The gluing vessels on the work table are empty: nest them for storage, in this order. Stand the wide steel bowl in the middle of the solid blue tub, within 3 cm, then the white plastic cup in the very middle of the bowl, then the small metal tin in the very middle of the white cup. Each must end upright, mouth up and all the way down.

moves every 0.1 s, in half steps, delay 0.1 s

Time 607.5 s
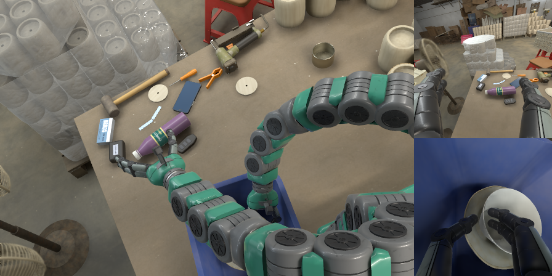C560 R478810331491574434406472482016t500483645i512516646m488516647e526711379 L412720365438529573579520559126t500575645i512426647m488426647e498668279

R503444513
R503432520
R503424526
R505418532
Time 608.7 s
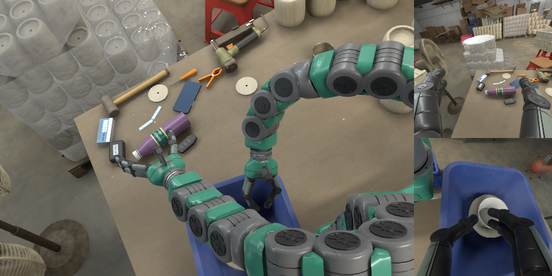C560 R480780342491574434406472482016t500483645i512516646m488516647e537690385 L412720365438529573578520559126t500575645i512426647m488426647e498668279

R501504537499516498500t500493500i500506500m500507499
R501504560499524498500
R503504574500532497500m500505500
R504504583500536497500
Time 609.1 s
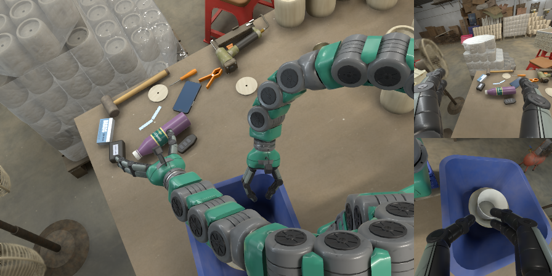C560 R480781352482574435404473496027t500477645i512521646m488521646e541690391 L412720365438529573579520558126t500575645i512426647m488426647e498668279

R506506585499536498500
R510508584498536497500
R510508587499538498500
R514506586499538498500
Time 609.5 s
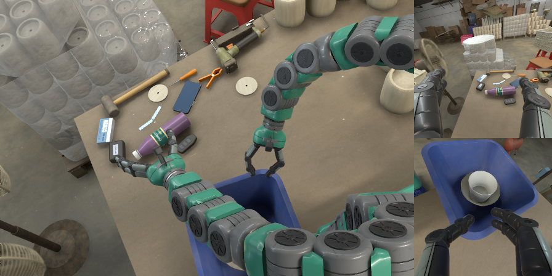C560 R481782371466573441406475523029t500476645i512522646m488522646e551689403 L412720365438529573579520559126t500575645i512426647m488426647e498668279

R518508585499538496500
R522506582499536496500
R520504584499538498500
R523506581499538498500
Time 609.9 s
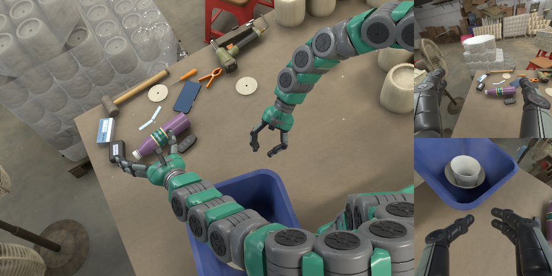C560 R485784389452573452416477549029t500476645i512522646m488522646e562689413 L412720365438529573579520558126t500575645i512426647m488426647e498668279

R526508581499536498500
R529508579498536497500
R530508581499538496500
R533508578499538496500
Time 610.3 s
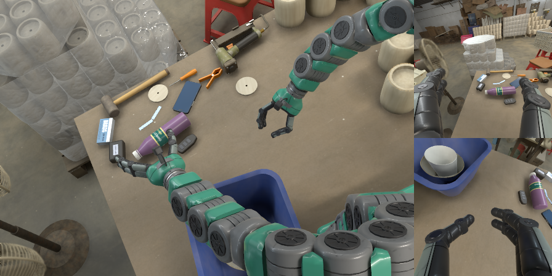C560 R490785408441573465433480571029t500476645i512522646m488522646e573689421 L412720365438529573579520558126t500575645i512426647m488426647e498668279

R536508578499538498500
R539506576499536498500
R538504577499538498500
R541506575498538497500
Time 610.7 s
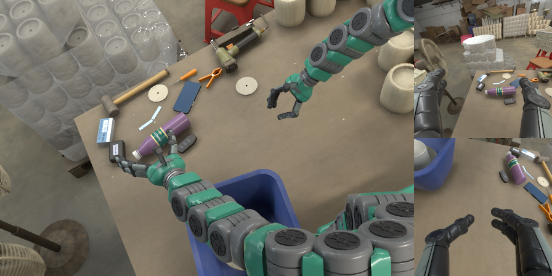C560 R498787425434573482455482588029t500476645i512522646m488522646e584689426 L412720365438529573579520558126t500575645i512426647m488426647e498668279

R544508572498538497500
R546508568499536498500
R548506571499538498500
R550506570498538497500
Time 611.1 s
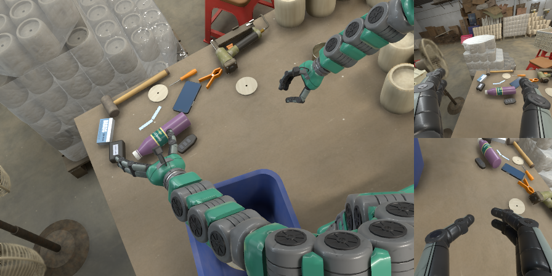C560 R508788441432573499481484597029t500476645i512522646m488522646e595690430 L412720365438529573579520558126t500575645i512426647m488426647e498668279

R552508569498538497500
R554508562498536497500
R557508562499538498500
R557508560497538500500
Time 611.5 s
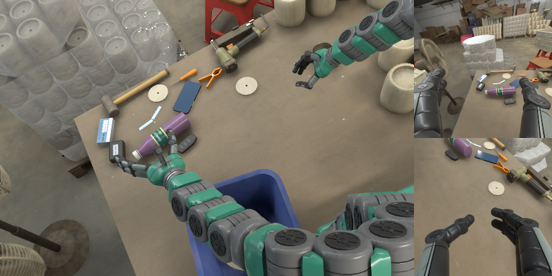C560 R519790457435575516509486599029t500476645i512522646m488522646e603690432 L412720365438529573579520559126t500575645i512426647m488426647e498668279

R559506563498538497500
R561506561498536497500
R561510561499536498500e536512510
R562518563499534498500
